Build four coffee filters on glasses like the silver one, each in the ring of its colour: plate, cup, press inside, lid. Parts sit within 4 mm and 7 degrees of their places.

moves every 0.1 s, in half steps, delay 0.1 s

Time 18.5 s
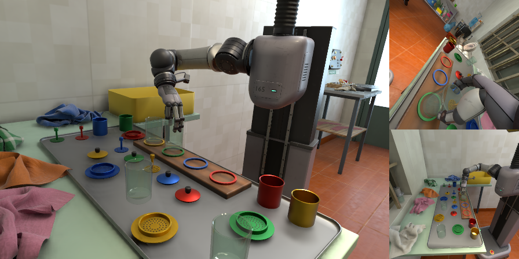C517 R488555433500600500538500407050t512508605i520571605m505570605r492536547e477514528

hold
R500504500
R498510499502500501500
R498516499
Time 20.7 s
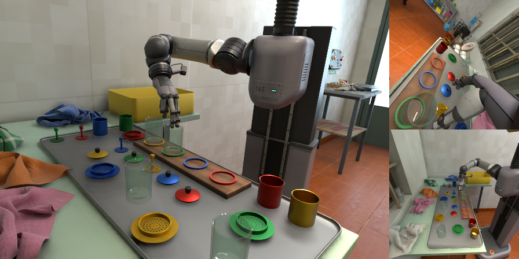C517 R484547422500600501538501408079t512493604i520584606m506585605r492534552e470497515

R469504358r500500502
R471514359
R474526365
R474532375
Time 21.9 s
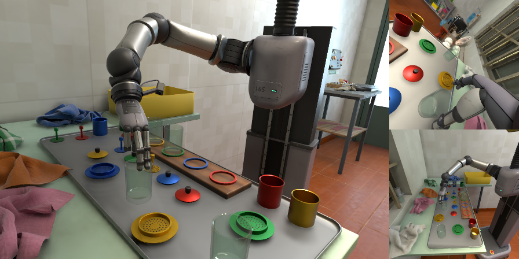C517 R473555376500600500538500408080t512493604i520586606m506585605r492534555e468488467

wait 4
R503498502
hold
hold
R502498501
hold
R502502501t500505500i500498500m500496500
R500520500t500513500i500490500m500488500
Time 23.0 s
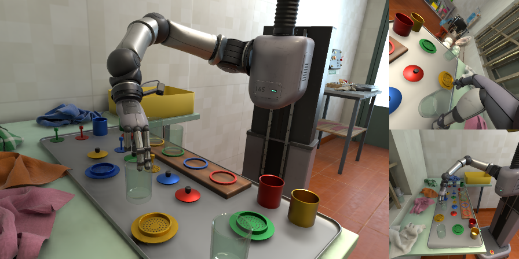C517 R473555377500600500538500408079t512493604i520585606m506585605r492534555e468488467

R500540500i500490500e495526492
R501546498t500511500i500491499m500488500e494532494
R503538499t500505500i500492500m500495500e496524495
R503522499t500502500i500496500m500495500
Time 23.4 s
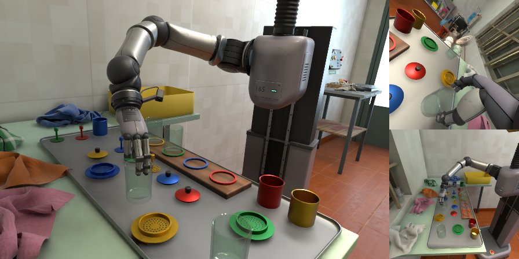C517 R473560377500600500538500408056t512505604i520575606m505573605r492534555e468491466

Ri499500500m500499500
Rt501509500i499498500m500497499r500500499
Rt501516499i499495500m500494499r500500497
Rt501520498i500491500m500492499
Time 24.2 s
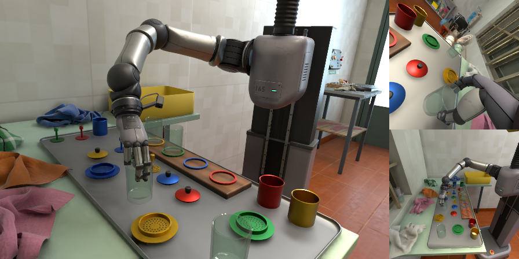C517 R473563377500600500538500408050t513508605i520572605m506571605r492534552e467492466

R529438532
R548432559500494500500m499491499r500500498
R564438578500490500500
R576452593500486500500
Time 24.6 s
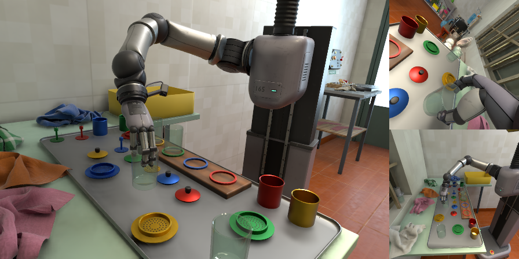C517 R477555381500600500539500408050t512508605i520571605m505570605r492534550e467487471

R582466599500486500500r500501498e499478589
R585480601500484500500
R584492603501484498500
R579504597501486498500
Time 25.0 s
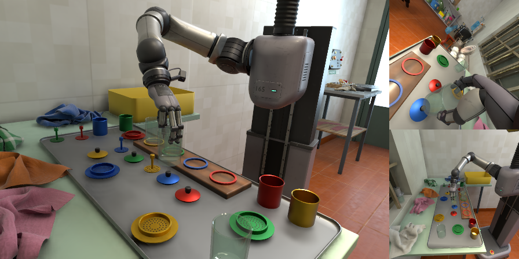C517 R491548398500600500547500412050t512508605i520571605m505570605r492535548e467481489

R572514588501488498500r500501499
R559526568
R546532550500494500500
R529532530
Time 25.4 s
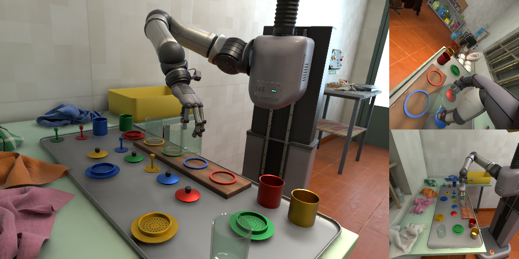C517 R501550411500600500552500415050t512508605i520571605m505570605r492536547e468482497

R515526517
R507516507
R503508502
hold
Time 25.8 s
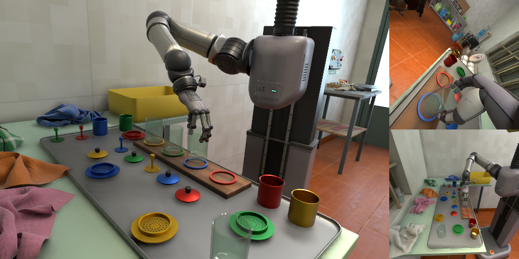C517 R505555415500600499553499415050t512508605i520571605m505570605r492536547e468483498

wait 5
R501498498
hold
hold
hold
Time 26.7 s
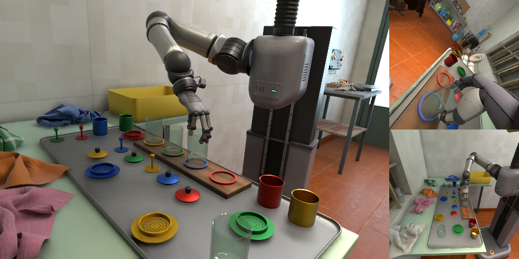C517 R504556415500600500553500415050t512508605i520571605m505570605r492536547e468483498

R501504498502500501500
R499510497501500503500
R498516496
R499518497
Re496510500
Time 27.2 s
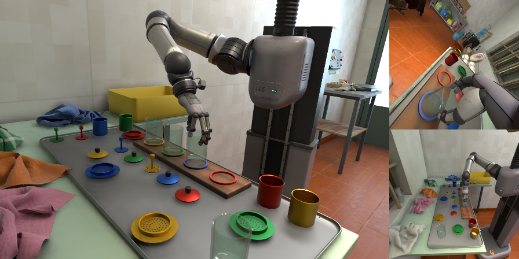C517 R504557414499600500553500415050t512508605i520571605m505570605r492536547e468483496

R502508501
hold
hold
R503498499
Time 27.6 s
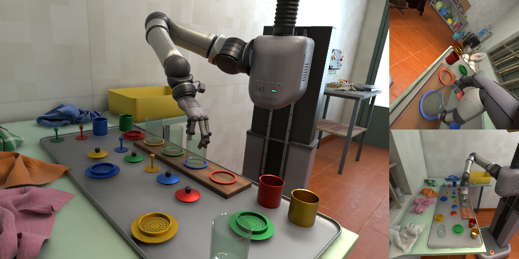C517 R504559414499600500553500415050t512508605i520571605m505570605r492536547e467484496

hold
R503500499t500509499i499495500m501496499
Rt500499500i500499500m500499500
R503502499t500499500i500502500m500502500
Rt500498500i500503500m499503500
R502494501t500497500i500504500m500504500
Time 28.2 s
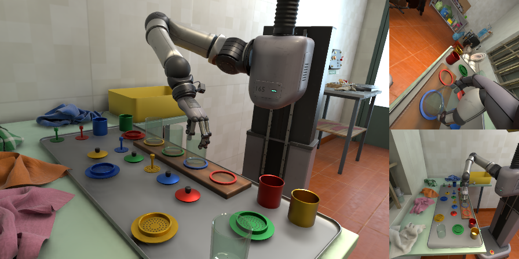C517 R504559414499600500553500415053t512506604i520572605m505571605r492536547e467484496

R502480501t500492500i500508500m500508500r500499502
R504460490t500488500i500511500m500512500r500499504
R507438474m500510500r500500505
R509434444500504500500r500499505
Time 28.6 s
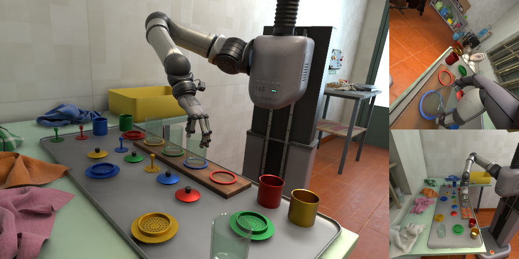C517 R504557414499600500553500415069t512499605i520581605m505579606r492535548e467483497

R513444411500508500500r500499504
R518460384500512500500r500499504
R522476370500514500500
R526484365500516500500
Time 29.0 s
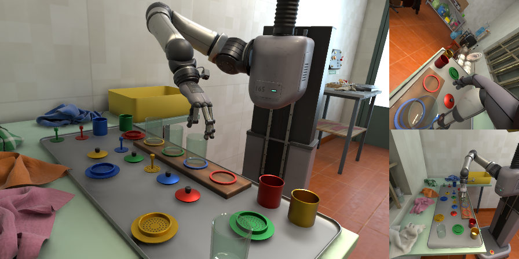C517 R505547403499600500550501414079t512493604i520585605m505585605r492534554e470476486

R526490365498518499500
R526494365498518499500e543496378
R525498367498520499500e547506383
R523502366498520499500
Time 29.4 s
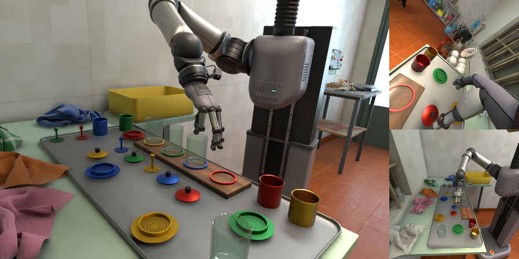C517 R509545378499600501541501409079t512493604i520585605m505585605r492534555e477472460

R523506366498520499500
R523510366497518501500
R523514366497518501500
R520518371499516502500
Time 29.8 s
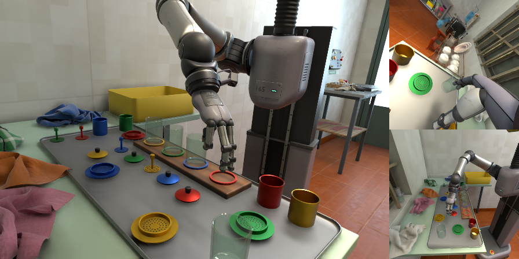C517 R512546358500600501532501405079t512493604i520585605m505585605r492534555e484475446

R520524378499514502500
R517528395499512502500
R513532416
R507532443497506501500
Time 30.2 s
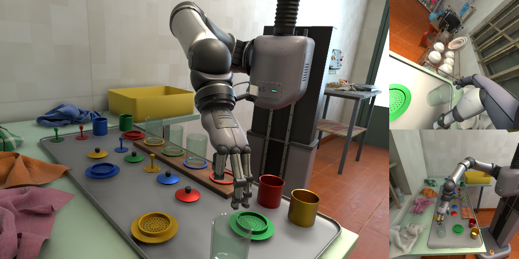C517 R516550336500600501523501403079t512493604i520585605m505585605r492534555e498488428

R504530467
R502520485
hold
R500504500
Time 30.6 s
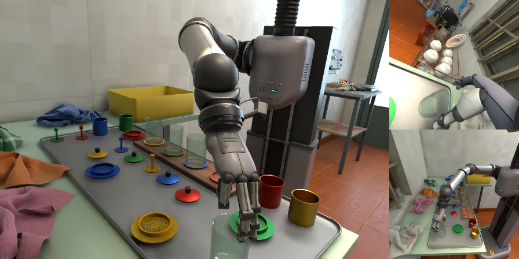C517 R516555330500600500522500402079t512493604i520585605m505585605r492534555e502494424

hold
hold
hold
hold
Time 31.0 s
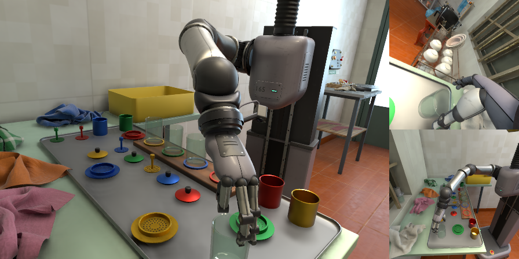C517 R516556330500600500522500402079t512493604i520585605m505585605r492534555e502494424

hold
hold
R501496503
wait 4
R502520501t500509500i500491500m500492500
R500540500t500512500i500488500m500489500
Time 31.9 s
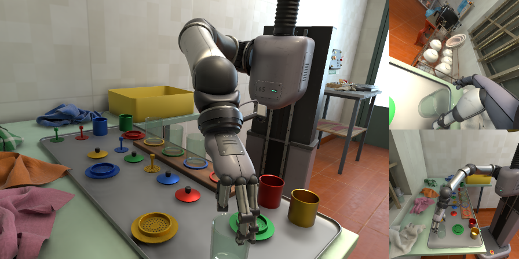C517 R516555330500600500522500402079t512493604i520585605m505585605r492534555e502494424

R500548500t500511500i500489500m500489500
R500538500t500510500i500491500m500490500
R502522501t500504500i500498500m500497500
Rt501510500i500495500m500495499r500500498
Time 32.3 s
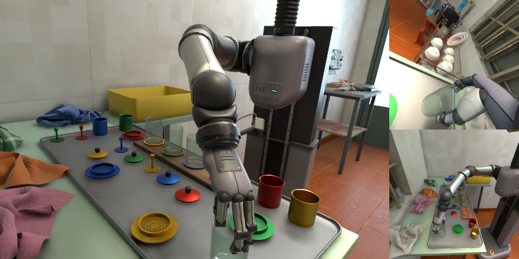C517 R516562330500600500522500402053t512506605i520572606m505572606r492534555e502498424

Rt501516499i499492500m500493499
Rt501517499i499491500m500492499r500500497
Rt501517498i499490499m500491498
Rr500500498
R503490502t501517498m500491499r500500498
R503476507m500492499r500500498
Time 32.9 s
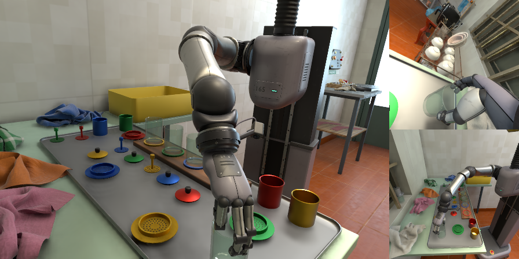C517 R516563330500600500522500402051t513507605i520571605m505571605r492534552e503498424

R502456527500498500500e470458521
R504442554500494500500r500500498
R507442587500490500500
R510448612500486500500
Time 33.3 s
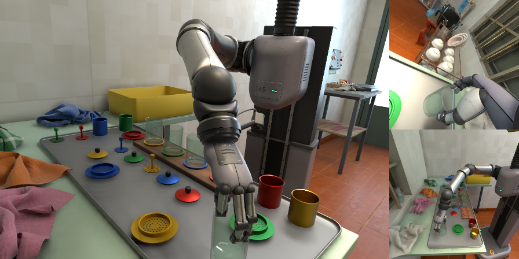C517 R516558333500600500523500403051t513507605i520571605m505571605r492534550e499493426

R512462628500482500500r500501498
R512474635500478500500
R510484638501476498500
R510490638503474499500e444458593
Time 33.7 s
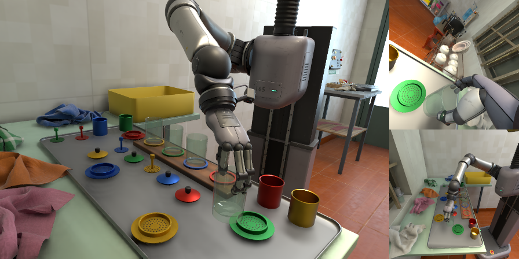C517 R518551352500600499531499405051t513507605i520571605m505571605r492535548e490477439

R512496640503474499500r500501499e449468593
R514500636502476501500e455474590
R512506631500478500500e466478585
R510512620500482500500
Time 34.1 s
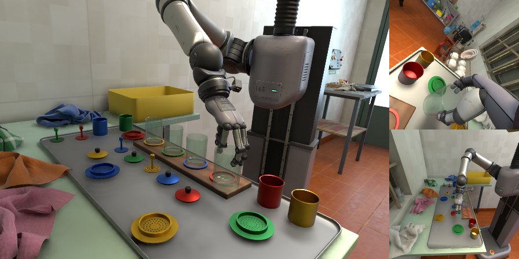C517 R519550375500600500544500410051t513507605i520571605m505571605r492536547e482470454

R510518601500486500500
R508520581503490499500
R506520554503494499500
R504518531
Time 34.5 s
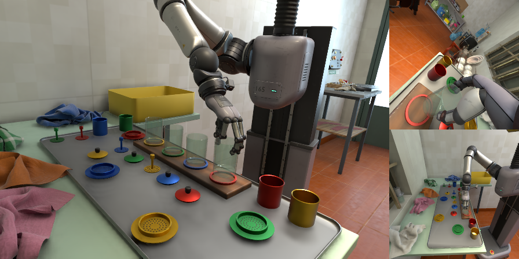C517 R521553394500600500553500415051t513507605i520571605m505571605r492536547e479466466

R503512514500498500500
hold
hold
hold
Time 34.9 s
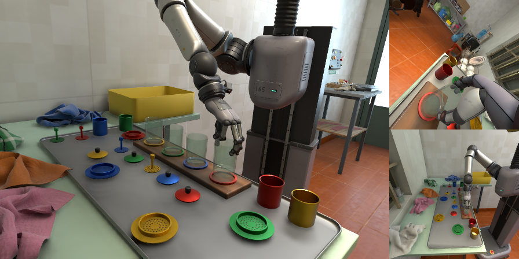C517 R521555396500600500554500416051t513507605i520571605m505571605r492536547e479465466

hold
hold
R503500499
R504500498t500518498
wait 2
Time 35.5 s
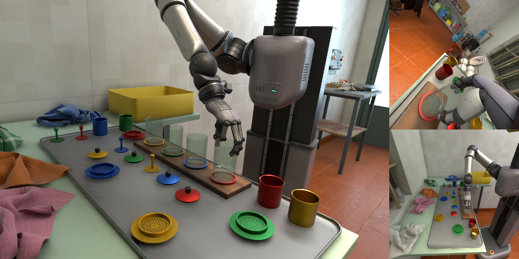C517 R521556396500600500554500416051t512507605i520571605m505571605r492536547e479465466

hold
hold
R500504500
R499508497
R499514497
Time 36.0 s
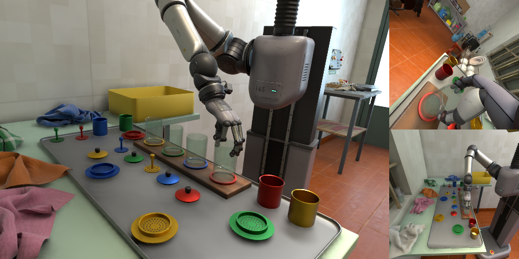C517 R521556396500600500554500416051t512507605i520571605m505571605r492536547e479466465

R501516498
hold
R502506501
hold
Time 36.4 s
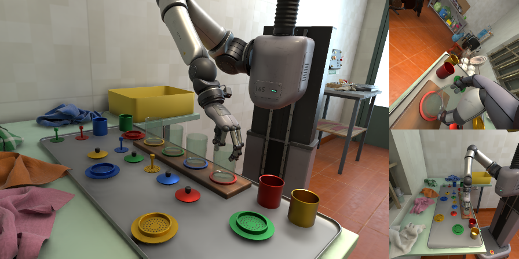C517 R521558396500600500554500416051t512507605i520571605m505571605r492536547e481465463

hold
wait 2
R503500499t500509500i500495500m500496500
R502502501t500499500i500499500m500499500
Rt500499500i500502500m500501500
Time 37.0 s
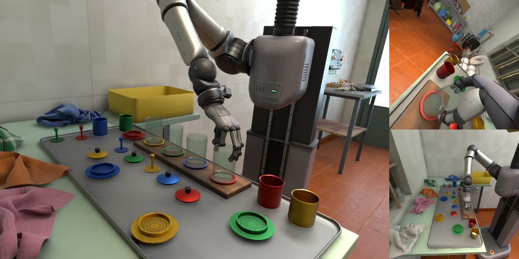C517 R521559396500600500554500416051t512507605i520571605m505571605r492536547e481465463

R502498501t500498500i500503500m500503500
R502488501t500497500i500504500m500504500
R500474496t500492500i500508500m500508500r500499502
R487456480t501494500r500498505
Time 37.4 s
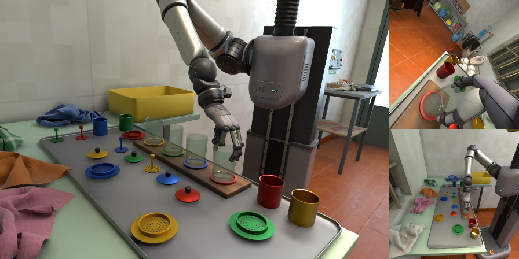C517 R521557396500600500554500416061t512502605i520576605m505576605r492536547e480465464

R472444459r500498507
R452458434
R437482413r500500504
R430510402
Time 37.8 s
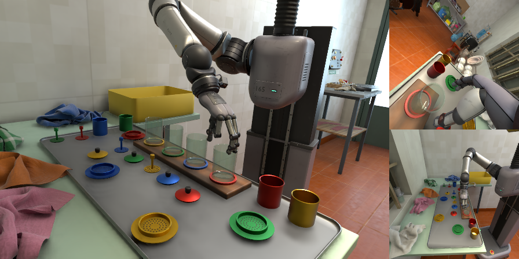C517 R516551389500600500554500416069t513498605i520580605m505580605r492534553e475471468

R426528397
R426540399r500500501
R427548402e503584436
R430556404e511588434
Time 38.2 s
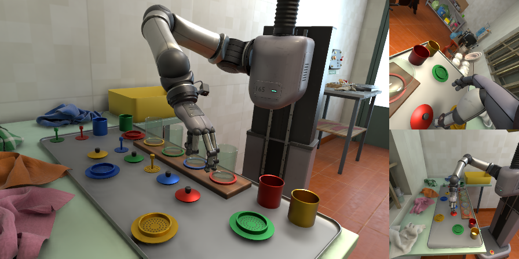C517 R503555373501600500554500416069t513498605i520580605m505580605r492534555e472483460

R432560405e521590428
R437560413e530588429
R443560422
R456556439
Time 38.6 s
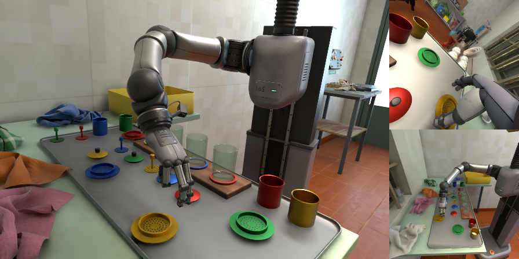C517 R492565358501600500554500416069t513498605i520580605m505580605r492534555e475498448

R468550456
R483540475
R492530490
hold
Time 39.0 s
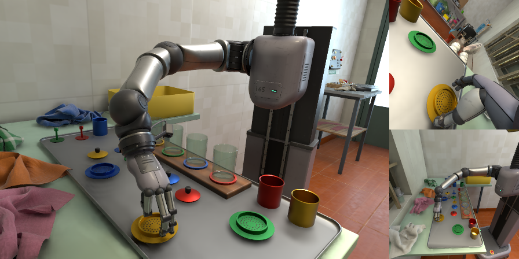C517 R486573351501600500554500416069t513498605i520580605m505580605r492534555e481508440

R500506500
hold
hold
hold
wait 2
